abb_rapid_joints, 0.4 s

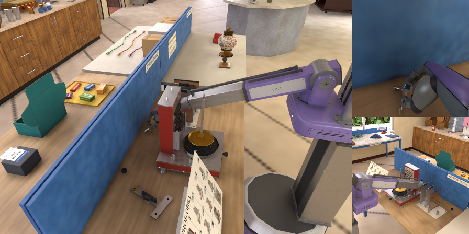R joints 3 68 294 1 -20 46, 929 -12 53, 34 43 -84, 78 -62 0, 37, tips 15 21 122, 24 73 123, 6 73 123, -9 31 78, -18 32 70. Torso joints 707. Base. Camera 486 1162 1021, 18 -79 -59, -97 -22 -1
MoveAbsJ [3.0,67.8,294.2,0.8,-19.9,46.2], vmax, fine, tool0;
g_MoveTo 36.9;
Set_thumb [14.8,21.1,121.8];
Set_index [23.7,72.9,123.2];
Set_middle [5.9,73.0,123.1];
Set_ring [-8.7,31.3,78.2];
Set_little [-18.1,32.0,70.1];
Set_torso [706.8];
Set_base [0.0,0.0,0.0];

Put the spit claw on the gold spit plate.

g_MoveTo 21.0;
Set_thumb [14.8,27.4,121.8];
Set_index [23.7,62.0,123.2];
Set_middle [5.9,63.1,123.1];
Set_ring [-8.6,31.0,77.0];
Set_little [-17.5,32.5,70.9];
